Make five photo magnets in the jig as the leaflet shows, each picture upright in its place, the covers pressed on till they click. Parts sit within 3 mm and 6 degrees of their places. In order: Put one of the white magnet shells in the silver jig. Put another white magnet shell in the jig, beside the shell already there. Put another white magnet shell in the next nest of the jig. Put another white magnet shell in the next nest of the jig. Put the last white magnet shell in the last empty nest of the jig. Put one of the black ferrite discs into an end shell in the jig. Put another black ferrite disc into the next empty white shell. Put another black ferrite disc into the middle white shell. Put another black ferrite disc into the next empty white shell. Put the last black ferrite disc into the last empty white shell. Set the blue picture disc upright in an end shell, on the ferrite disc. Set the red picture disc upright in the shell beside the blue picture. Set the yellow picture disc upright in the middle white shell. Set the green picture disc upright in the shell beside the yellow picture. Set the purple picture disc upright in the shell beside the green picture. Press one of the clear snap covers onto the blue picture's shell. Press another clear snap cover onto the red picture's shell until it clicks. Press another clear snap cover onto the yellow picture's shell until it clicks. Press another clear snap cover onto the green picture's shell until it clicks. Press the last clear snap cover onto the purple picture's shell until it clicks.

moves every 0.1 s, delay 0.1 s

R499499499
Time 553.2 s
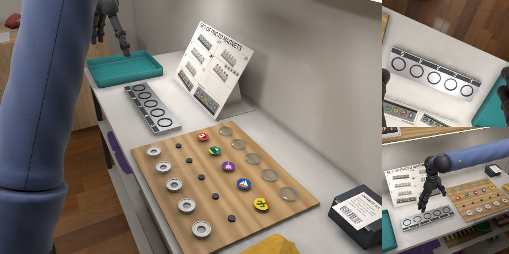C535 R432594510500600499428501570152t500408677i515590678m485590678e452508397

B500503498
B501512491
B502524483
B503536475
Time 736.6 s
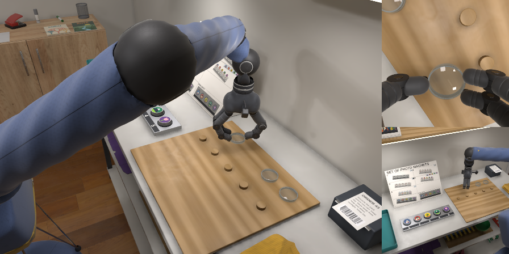C535 R538649452500600500400500508041t500468659i515531660m485531660e487542354

R459498538500499500500
R458499537t500505498i500495498m500495498
R457498537e498499524
R459498537e497498525
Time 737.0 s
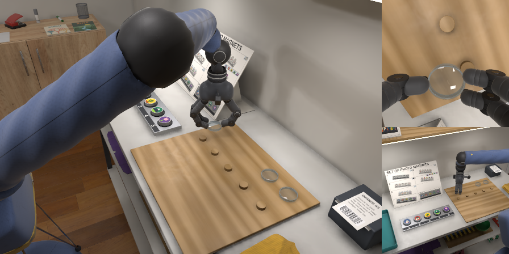C535 R520649469501600499400501507041t500468659i515531660m485531660e486541364

R459498538501499501500e498499527
R458499538e498500529
R458499537e497501530
R459499537e496502532
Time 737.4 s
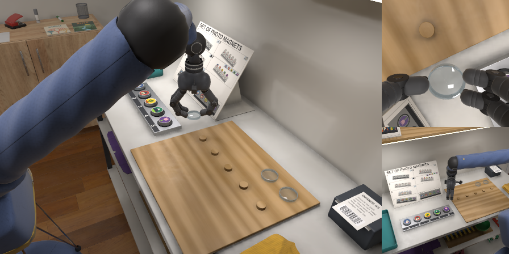C535 R502649485501600500400501506041t500468659i515531660m485531660e484539377

R459499537e495502533
R459499537500499501500e493502534
R458499537e492502535
R458499538e491502536
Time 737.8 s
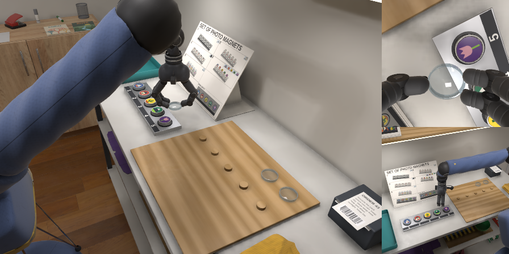C535 R484649502500600499400500505041t500468659i515531660m485531660e481538392

R459499537e489503536
R460500537501499500500e488504536
R463505533e491507533
R469510527e494509529
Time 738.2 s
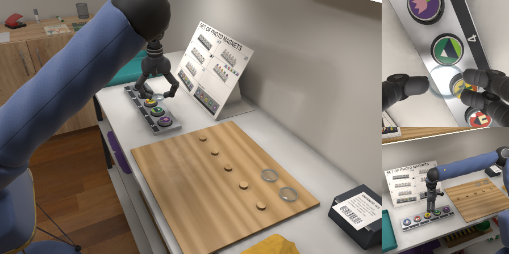C535 R467650518500600500400500505041t500468659i515531660m485531660e475538408

R482513516
R492513507
R497507502
hold
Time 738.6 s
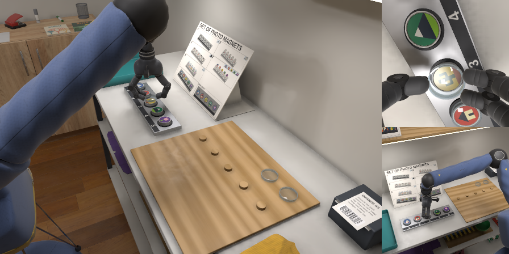C535 R460656524500600500400500505041t500468659i515531660m485531660e474542417

R499499500
hold
hold
R499501500
R498503500
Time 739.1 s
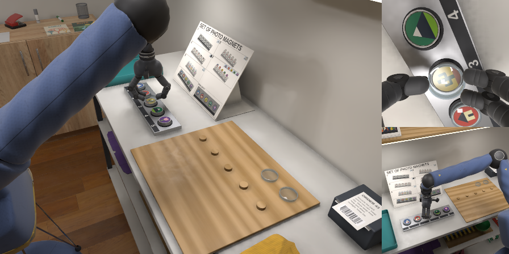C535 R460656525500600500400500504041t500468659i515531660m485531660e474542417

R499504500
R499504500
hold
hold
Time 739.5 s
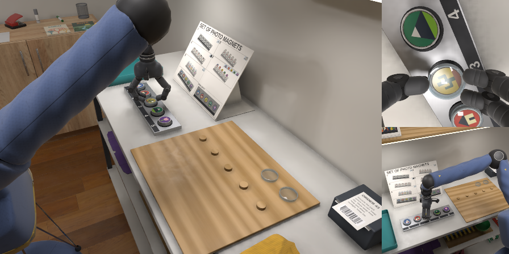C535 R460658524500600500400500504041t500468659i515531660m485531660e475543418

hold
R499504500t500507497i500494498m500494498
R499509501t500508496i500493497
R499510501
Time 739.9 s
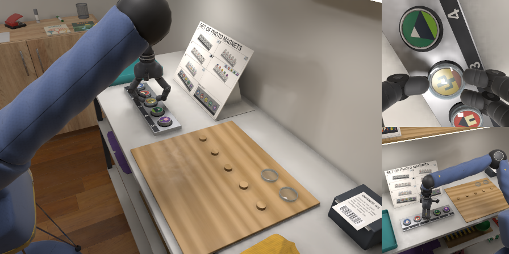C535 R460659524500600500400500504041t500468659i515531660m485531660e475544418

R499512500t500508497
hold
R499510500
hold
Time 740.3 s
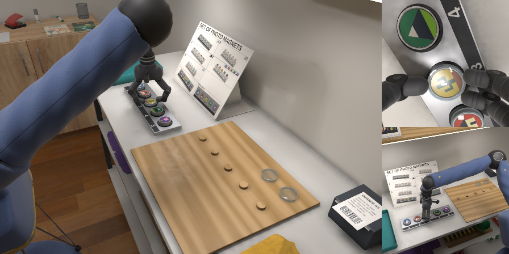C535 R460660525500600501400500505042t500467657i515531659m485532659e476545418

hold
R499504500
R499500500t500506499i500495499m500495499
R498499500t500502500i500498500m500498500
Rt500499500i500501500m500501500
Rt500498500
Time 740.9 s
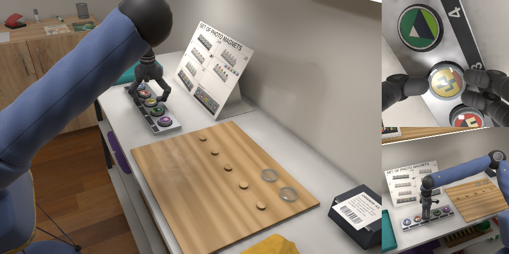C535 R460660525500600500400500505041t500468657i515531659m485532659e476545418

hold
hold
R499498500
R499491500
R501483498
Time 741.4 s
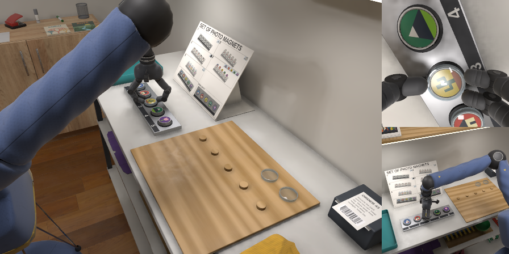C535 R460659524500600500400500504044t500466657i515532659m485533659e476545418

R509478489t500499500i500501500m500501500e497487486
R520477479t500499501
R529483470i500501501
R534492465t500499501m500501501
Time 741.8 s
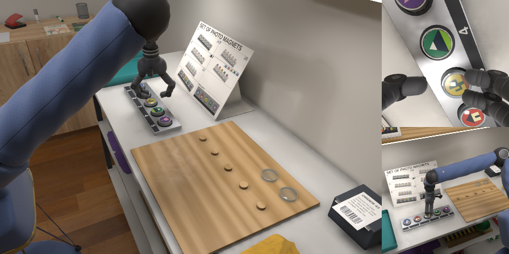C535 R467650518500600501400500504045t500465658i515533659m485533659e475540411

R536497463e513499465
R536498462e511499465
R536499462e511501465
R537499463499501499500e510502466
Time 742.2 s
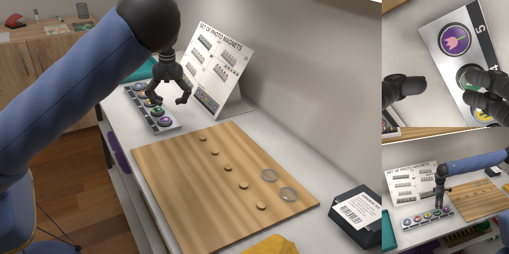C535 R483649501500600501400500504047t500465658i515534660m485534660e480538394

R536498463e508502468
R535499463e507502468
R536499462e507503468
R536499463e506504469
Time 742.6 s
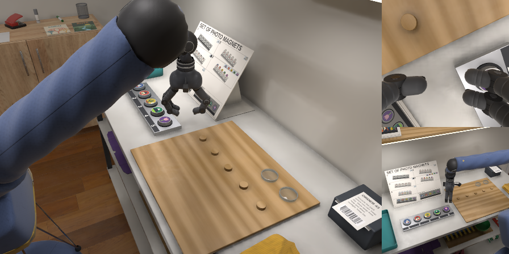C535 R499649484500600500400500505047t500465658i515534660m485534660e484539378

R536499462500501500500e505504470
R536499463e504504472
R536498463e503504474
R536498463
